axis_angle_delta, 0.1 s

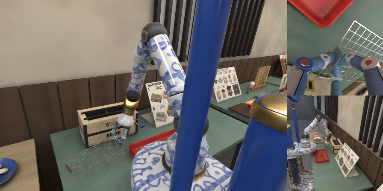R 403 97 67, -11 37 -92, -26 89 38, 2, tips 0 -9 147, 6 6 142, -6 7 141. Base. Camera -251 401 625, 77 -51 -38, -54 -84 5

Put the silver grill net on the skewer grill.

position: -0.1 -0.7 3.8; rotation: 0.39 0.16 -0.91 1.7; gripper: 0.1; thumb: 0.0 2.2 -1.4; index: -1.1 -1.2 -1.0; middle: 1.1 -1.2 -1.0
base: 0.0 0.0 0.0
